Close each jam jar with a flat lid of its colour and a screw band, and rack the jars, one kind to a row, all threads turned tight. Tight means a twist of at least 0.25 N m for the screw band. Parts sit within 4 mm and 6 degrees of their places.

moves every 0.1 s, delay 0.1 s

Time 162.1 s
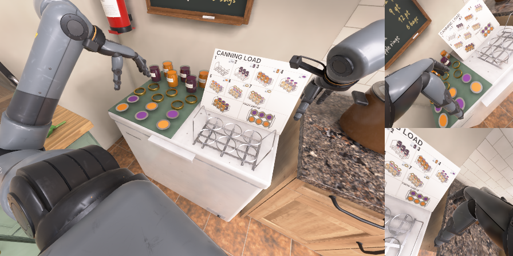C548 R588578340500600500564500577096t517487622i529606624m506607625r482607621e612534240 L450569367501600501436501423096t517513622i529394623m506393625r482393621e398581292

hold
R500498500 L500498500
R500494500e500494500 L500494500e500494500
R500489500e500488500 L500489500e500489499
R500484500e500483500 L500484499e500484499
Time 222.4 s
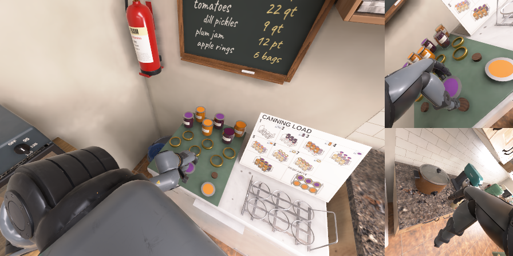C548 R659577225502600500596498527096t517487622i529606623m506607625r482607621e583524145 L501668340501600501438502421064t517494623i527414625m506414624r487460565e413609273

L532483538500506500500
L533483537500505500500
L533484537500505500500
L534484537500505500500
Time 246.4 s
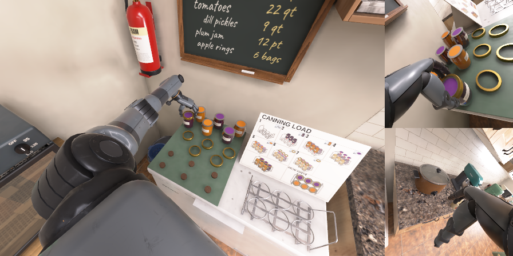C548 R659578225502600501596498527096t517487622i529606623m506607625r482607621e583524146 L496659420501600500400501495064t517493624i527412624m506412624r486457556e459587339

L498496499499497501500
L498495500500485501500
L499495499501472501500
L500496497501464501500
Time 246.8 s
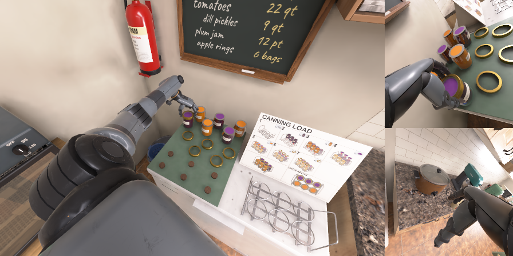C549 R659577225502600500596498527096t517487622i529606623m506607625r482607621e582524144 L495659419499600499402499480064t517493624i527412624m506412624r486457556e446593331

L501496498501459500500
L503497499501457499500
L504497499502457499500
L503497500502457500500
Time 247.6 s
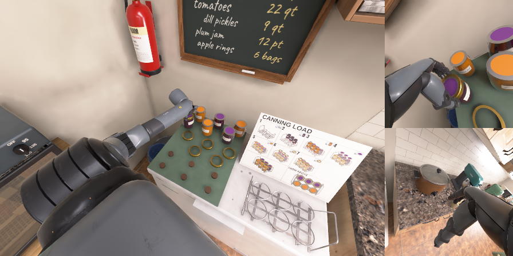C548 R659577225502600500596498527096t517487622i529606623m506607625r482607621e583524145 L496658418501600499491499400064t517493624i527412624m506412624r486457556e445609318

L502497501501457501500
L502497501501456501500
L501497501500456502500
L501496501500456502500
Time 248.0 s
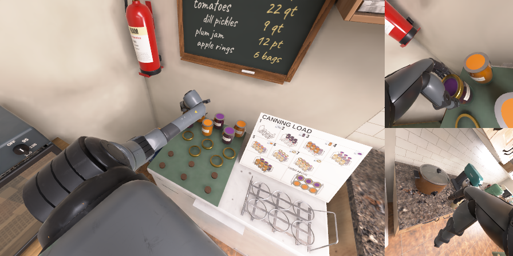C548 R659577225502600500596498527096t517487622i529606623m506607625r482607621e583524145 L496658418501600500554499416064t517493624i527412624m506412624r486457556e463610320

L502496501501457501500
L501498500501460501500
L501500500500466501500
L500504500500480501500
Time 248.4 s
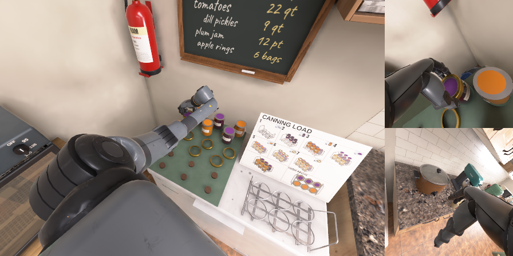C548 R659577225502600500596498527096t517487622i529606623m506607625r482607621e583524145 L496659419501600500593499463064t517493624i527412624m506412624r486457556e483599328

L500507500500496501500
L500508498499513501500
L499508497499527500500
L499509498499536500500
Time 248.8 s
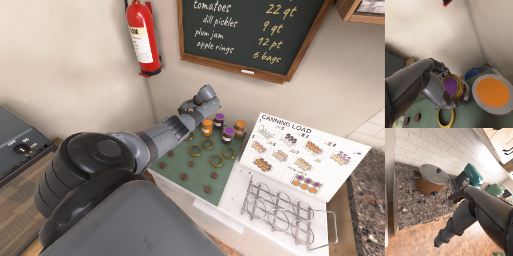C548 R659578225502600501596498527096t517487622i529606623m506607625r482607621e582524146 L496660420500600501589500455064t517492624i527412624m506412624r486457556e479602327

L499509498498541500500e450527481
L499509497498544500500e449519483
L498510497498545500500
L498510498498544500500
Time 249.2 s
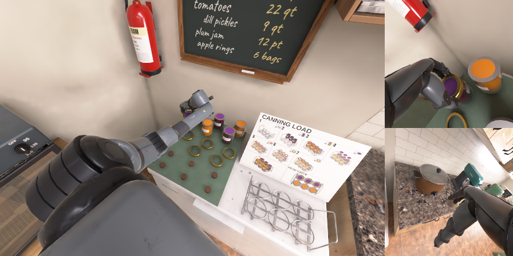C548 R659578225502600501596498527096t517487622i529606623m506607625r482607621e583524146 L496660420500600501552501415064t518492624i527412624m506412624r486457556e459610320

L498510498498544500500t502465493
L498510498498545500500
L497511498498545500500e465488501
L497511498498544499500e469482507
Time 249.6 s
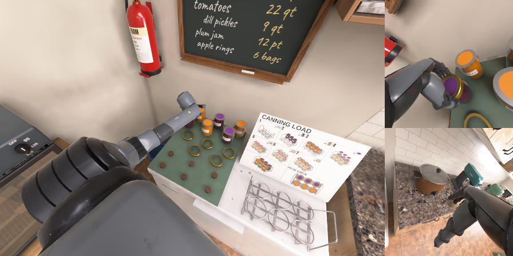C548 R659578225502600501596498527096t517487622i529606623m506607625r482607621e583524146 L496660420500600501489501401064t517493623i527412624m506412624r486457556e444608319

L497511498498544500500
L496511498498544500500
L496511499497544500500
L496511500497544501500
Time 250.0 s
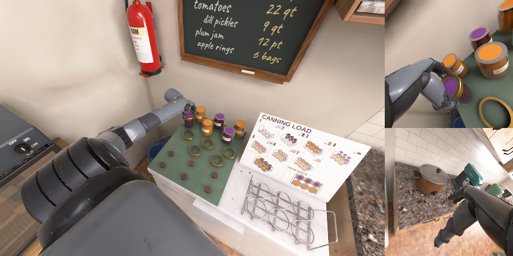C548 R659577225502600501596498527096t517487622i529606623m506607625r482607621e583524146 L496660420500600501431501428064t517492623i527412624m506411624r486457556e438597327

L496511500498543501500
L497511499498536501500
L498510499498528501500
L497510500498525501500
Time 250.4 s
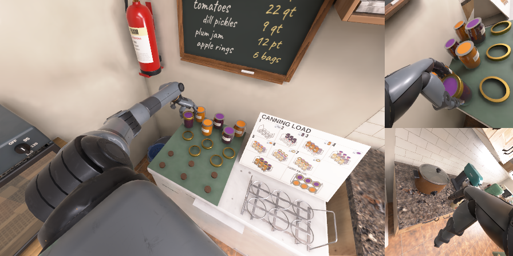C548 R659578225502600501596498527096t517487622i529606623m506607625r482607621e583524146 L496660420501600501403501476064t517492623i527412624m506412624r486457556e450591336

L498510499499517501500
hold
hold
hold
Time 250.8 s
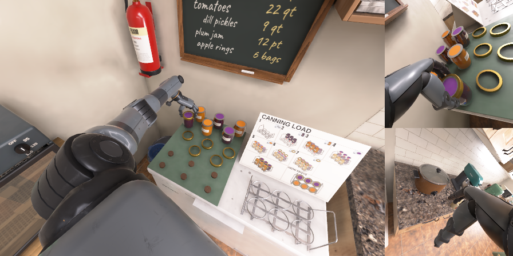C548 R659578225502600501596498527096t517487622i529606623m506607625r482607621e582524146 L496660420501600501400501494064t518493623i527412624m506412624r486457556e458586339

L498503499
L498497499499499502500t501465494i499518500
L498496499499488501500
L498495499500475501500
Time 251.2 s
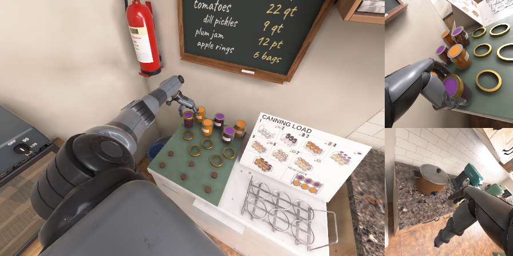C548 R659577225502600500596498527096t517487622i529606623m506607625r482607621e582524145 L495659419500600500400500491064t516493623i527412625m506412624r486457556e451589335

L498496497501466501500
L500496497501460500500
L503497498501458500500
L505497499502458500500
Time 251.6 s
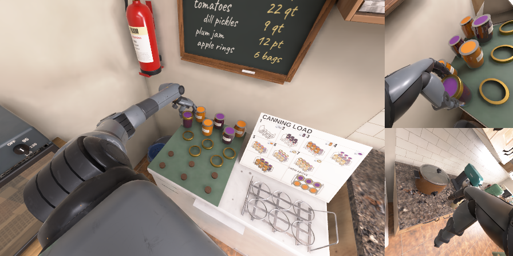C548 R659577225502600500596498527096t517487622i529606623m506607625r482607621e583524145 L495659419499600499419498441064t515492623i527412625m506411624r486457556e437595327

L505498500502458500500e499521482
L504498499502458500500
L503497499502457500500
L502496500502457500500t504465494i499517499
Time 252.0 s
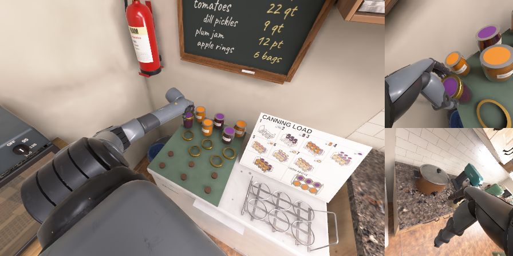C548 R659577225502600500596498527096t517487622i529606623m506607625r482607621e583524145 L495659418500600499470499405064t515492623i527412625m506411624r486457556e439604319

L502496500501457501500
L502497500501456501500
L503497501501456501500
L502497501501457502500
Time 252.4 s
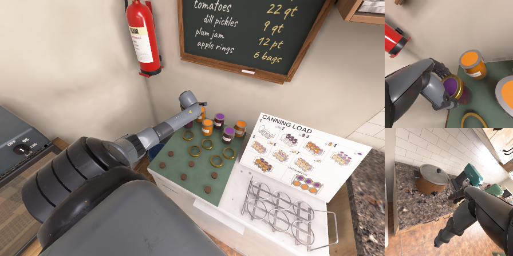C548 R659577225502600500596498527096t517487622i529606623m506607625r482607621e583524145 L496659418501600499535499406064t516492623i527412625m506411624r486457556e455609320

L501496500501457502500e546489515
L501496500501457501500e548483517
L501497501500459501500e551475518
L502500500500462501500t505465494
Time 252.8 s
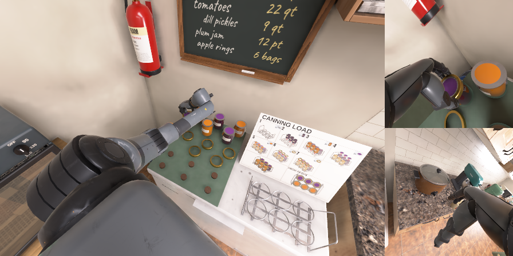C548 R659578225502600500596498527096t517487622i529606623m506607625r482607621e583524145 L496659419501600500585499447064t516492623i527412625m506411624r486457556e475603327

L501504500500475501500
L500507499500492501500
L499508498500510501500
L499509498499524500500e465527489
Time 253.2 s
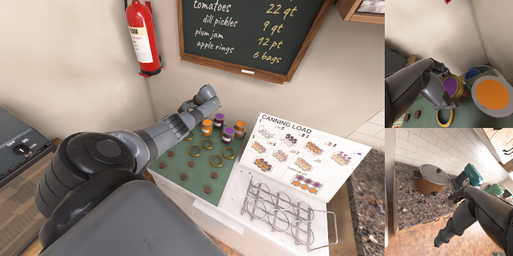C548 R659578225502600501596498527096t517487622i529606623m506607625r482607621e582524146 L496661420500600501596500472064t517493623i527412625m506412624r486457556e483597330

L498509499498534499500e452529485
L498510499498540500500e449525484
L499510498498542500500
L499510498498543500500
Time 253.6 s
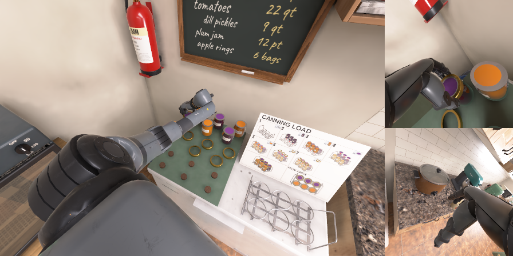C548 R659578225502600501596498527096t517487622i529606623m506607625r482607621e583524146 L497661420500600501569501428064t518493623i527412625m506412624r486457556e463607324

L498510498498543500500
L498511498498543500500
L497511498498544500500e461492496
L497511498498543500500
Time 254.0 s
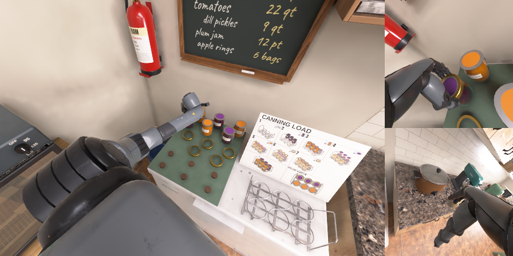C548 R659578225502600501596498527096t517487622i529606623m506607625r482607621e583524146 L496660420500600501513501401064t518493623i527412625m506412624r486457556e445607321

L497511498498543500500
L497511498497543500500
L496512499497542500500t501464494
L496512499498541501500
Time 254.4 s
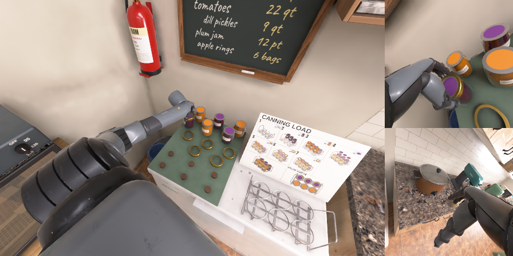C548 R659578225502600501596498527096t517487622i529606623m506607625r482607621e583524146 L496660420500600501451501413064t518493623i527412625m506412624r486457556e436597325

L496512499498540501500
L496512500497540501500
L496511500497538501500
L496511500498536501500
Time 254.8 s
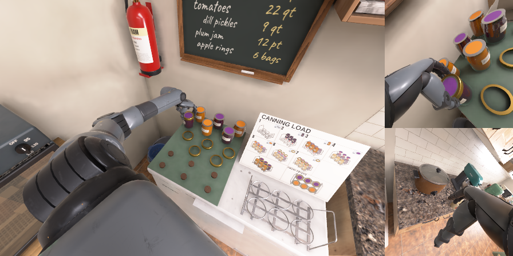C548 R659578225502600501596498527096t517487622i529606623m506607625r482607621e583524146 L496661420500600501411501455064t517493623i527412625m506412624r486457556e442591333

L497511499498530501500
L498510499498517501500
hold
hold
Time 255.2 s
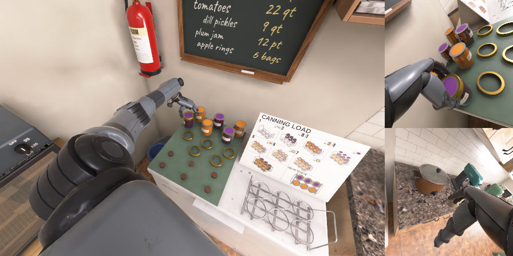C548 R659578225502600501596498527096t517487622i529606623m506607625r482607621e582524146 L496661420501600500401501487064t518493623i527412625m506412624r486457556e454587338

hold
L498505499t500478498i500511500m500511499
L498500498t500496500i500502500m500502500
L498499499t500501500i500499500m500499500
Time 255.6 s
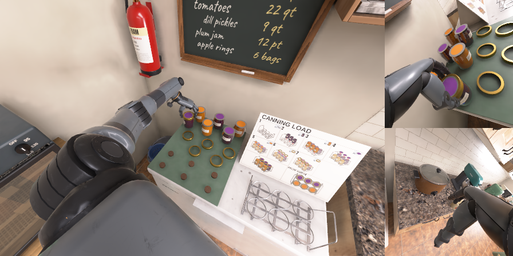C548 R659578225502600501596498527096t517487622i529606623m506607625r482607621e583524146 L496660420501600500401501487065t517493623i527412625m506412624r486457556e452588337

Lt500501500i500498500m500499500
Lt500501500i500498500m500499500
L499499499t500502500i500498500m500498500
L500496499t500508499i501494500m500494500r500501503
